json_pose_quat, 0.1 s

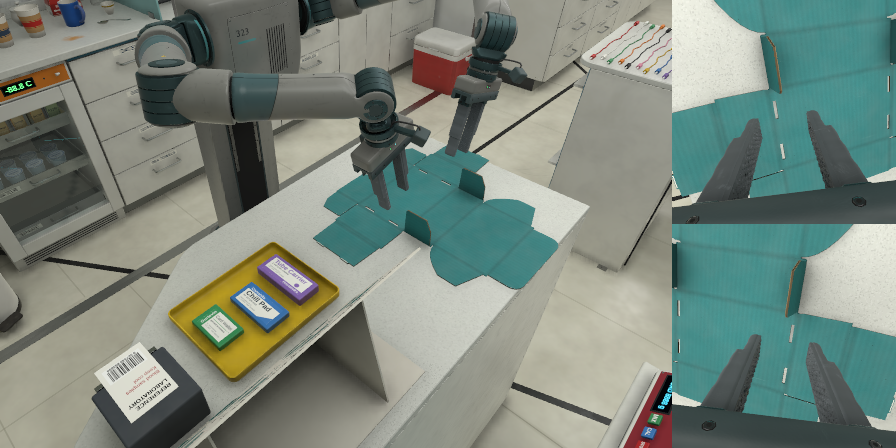R 697 -81 99, -1 28 -96, 7 -96 -28, 49. L 680 152 99, 3 -29 -96, 7 -96 29, 49. Base. Camera 1212 -675 718, -57 48 -67, 66 75 -2
{"right": {"position": [0.697, -0.081, 0.099], "rotation": [0.144, -0.989, -0.036, 0.000], "gripper": 0.049}, "left": {"position": [0.680, 0.152, 0.099], "rotation": [0.145, 0.989, 0.036, 0.008], "gripper": 0.049}, "base": [0.000, 0.000, 0.000]}

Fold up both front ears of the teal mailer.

{"right": {"position": [0.629, -0.106, 0.085], "rotation": [0.065, -0.997, -0.036, 0.002], "gripper": 0.060}, "left": {"position": [0.609, 0.165, 0.085], "rotation": [0.063, 0.997, 0.037, 0.002], "gripper": 0.059}}
